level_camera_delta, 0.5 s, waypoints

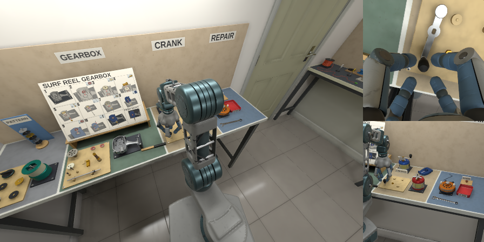R -68 603 493, 0 100 0, 99 0 -11, 39, tips 0 -28 158, 30 0 158, 0 30 158, -31 0 158. Camera 667, 0 72 69, 100 0 0

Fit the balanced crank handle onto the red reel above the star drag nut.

R500518500501500501498t500500500i498500500m500498500r503500500
